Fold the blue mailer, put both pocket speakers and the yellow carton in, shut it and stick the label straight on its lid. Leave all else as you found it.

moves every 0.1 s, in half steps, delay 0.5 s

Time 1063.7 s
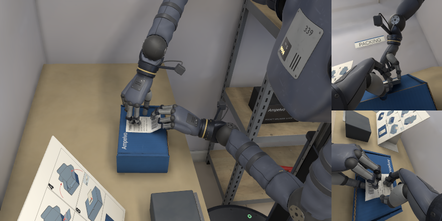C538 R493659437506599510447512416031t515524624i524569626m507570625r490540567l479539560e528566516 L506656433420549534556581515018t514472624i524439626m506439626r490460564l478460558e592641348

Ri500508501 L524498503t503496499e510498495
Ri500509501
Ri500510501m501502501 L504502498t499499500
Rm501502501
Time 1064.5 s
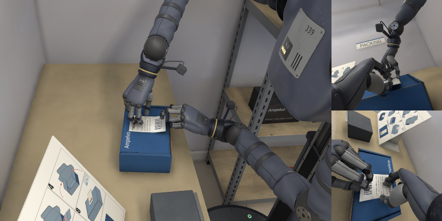C538 R494659437507599511448513416029t515524624i524566625m506569624r490540567l479539560e528566516 L513655434420549534556582515013t517467624i524439626m506439626r490460566l478461560e596641347

Ri501510502 L493504499
Ri501510502m500503502
Ri501511502
hold
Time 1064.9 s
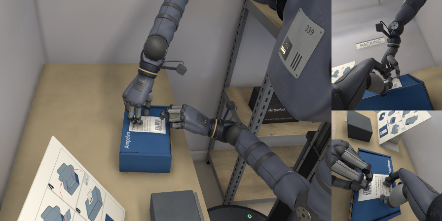C538 R494659437506599511448513415029t515524624i523567625m507569625r490540567l479539560e528566516 L513655434420549534556582515014t516467625i524439626m506439626r490460566l478461560e596641347

L500500497
L508492483
R500514506m499503502 L514484467t499504500i500497500m500497500
R511514505i502511501 L517478456t499512500i500488500m500488500
R524514506i502511501 L514476450t499520500i500482500m500482500
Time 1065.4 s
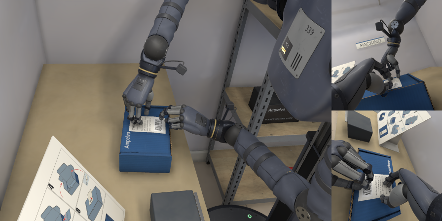C538 R494659437506599511448513415029t515524624i523568625m507569625r490540567l479539560e528566516 L513656433420549534556582515014t516467625i524439626m506439626r490460566l478461560e595641347

R534514507 L512476446t500520500i500480500m500481500
R540514507m501502501 L511474442e515490443
R541516506i502503501 L509474435e512486437
R541516506i501500501 L506472432e512482435
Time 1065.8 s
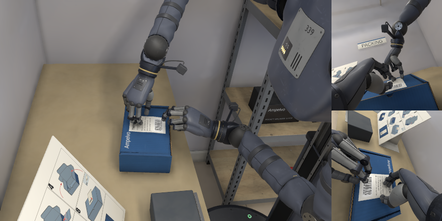C538 R494658438506599511448512415030t515524624i523569626m506569626r490540567l479539560e528566516 L515653429420549534556581515017t515469625i524438626m506437626r490460566l478461560e598641343

R540514507i501498500m501500499 L503472426e513478433
R540514507i501496500 L502472422e512474429
R538514506i501495500m500499499 L499470417e509468423
R534512507i501494500m500498499 L496470419e505464425
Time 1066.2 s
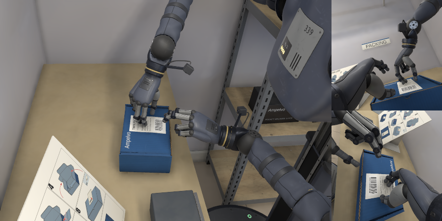C538 R499658438506599510447512416035t515524624i524578626m506571627r490540567l479539560e531567519 L518648416420549534556581515058t515490625i524417626m506417626r490460566l478461560e603639332

R524510506i501494500 L495480449e501474455
L497494483e500490486
Ri500496500
L500500503
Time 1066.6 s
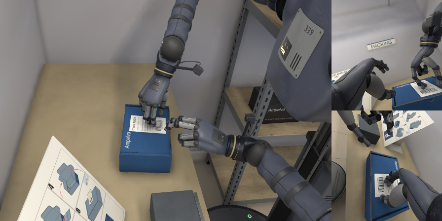C538 R507659438506599510448512416034t515524624i524576626m507571626r490540567l479539560e534569522 L519641400420549534556581515060t515491625i524416626m506416626r490460566l478461560e605634316

R503506506
R503490506i499498499 L500500500
R500470506t500496500i499503499m500504500
R497456503t500488500i500514499m500513500e502470504
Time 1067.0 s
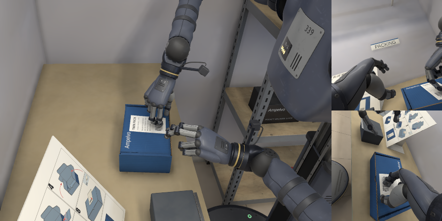C538 R510659439506599511448513416031t515524624i525570626m507569625r490540567l479539560e536570523 L518638391420549534556581515060t515491625i524416626m506416626r490460566l478461560e606629306

R497456503t500486500i500516500m500514500e504470507
R496460510e510472510
R492462520500502500500
R490464534
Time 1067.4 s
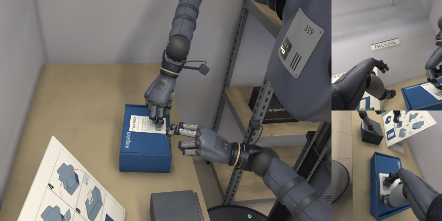C538 R511657439507599512448514416030t515524624i524568625m507569625r490540567l479539560e536569523 L518638391420549534556581515060t515491625i524416626m506416626r490460566l478461560e606629306

R486466547
R484468559
R480468569
R477470580
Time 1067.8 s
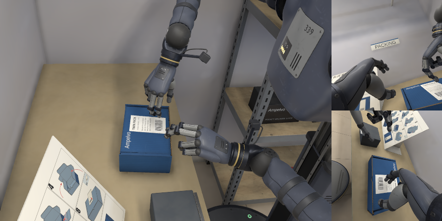C538 R510648441507599512448514416058t515511624i524583625m507583625r490540567l479539560e538563525 L518638391420549534556581515060t515491625i524416626m506416626r490460566l478461560e606629306

R475474589
R472478597
R474480596
R484488561
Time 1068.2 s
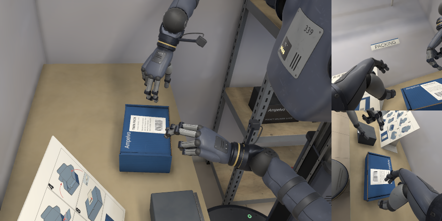C538 R506641452507599512447514416059t515510624i524584625m507584625r490540567l479539560e547558531 L518638391420549534556581515060t515491625i524416626m506416626r490460566l478461560e606629306

R494494521
hold
hold
hold
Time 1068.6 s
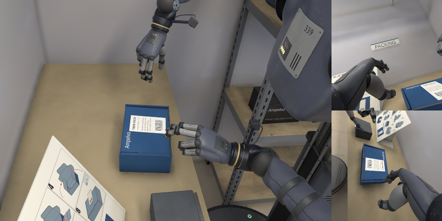C538 R501635471507599511447514416059t515510624i524584625m507584625r490540567l479539560e561557537 L518638391420549534556581515060t515491625i524416626m506416626r490460566l478461560e606629306

hold
hold
hold
hold
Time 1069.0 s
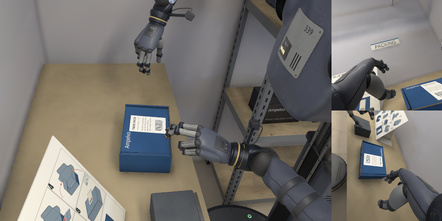C538 R499634476507599512447514416059t515510624i524584625m507584625r490540567l479539560e566558539 L518638391420549534556581515060t515491625i524416626m506416626r490460566l478461560e606629306

hold
hold
hold
hold
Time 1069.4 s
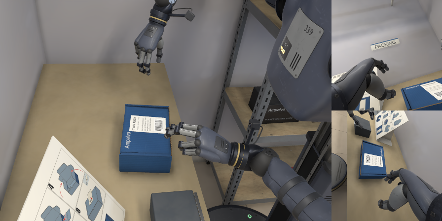C538 R499634477507599512447514416059t515510624i524584625m507584625r490540567l479539560e565558539 L518638391420549534556581515060t515491625i524416626m506416626r490460566l478461560e606629306

hold
hold
hold
hold
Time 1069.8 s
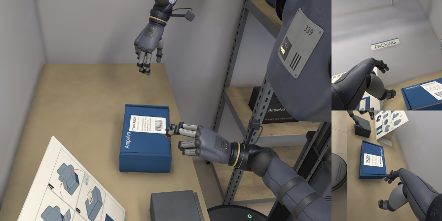C538 R499634476507599512447514416059t515510624i524584625m507584625r490540567l479539560e565558539 L518638391420549534556581515060t515491625i524416626m506416626r490460566l478461560e606629306

hold
hold
hold
hold
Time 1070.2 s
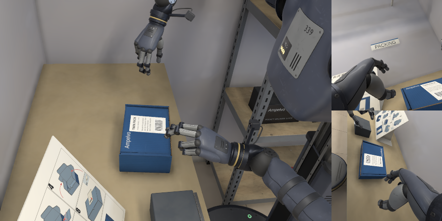C538 R499634476507599512447514416059t515510624i524584625m507584625r490540567l479539560e565558539 L518638391420549534556581515060t515491625i524416626m506416626r490460566l478461560e606629306

done
